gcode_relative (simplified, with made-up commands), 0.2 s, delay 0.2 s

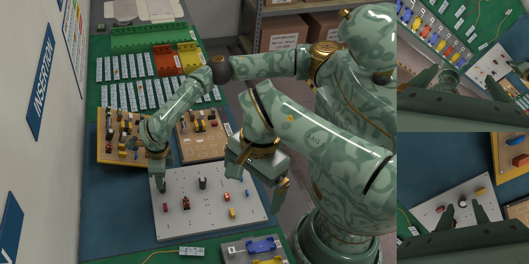R 603 -155 57, 0 -1 -100, -22 -97 1, 42. L 437 165 359, 0 0 -100, 50 -87 0, 110. Base. Camera 627 589 931, -14 -72 -68, -98 20 -1

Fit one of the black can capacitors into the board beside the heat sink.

T1 G91 G1 X-0.6 Y0.1 Z-11.5 A0.2 B-0.1 C0.0 S42.2
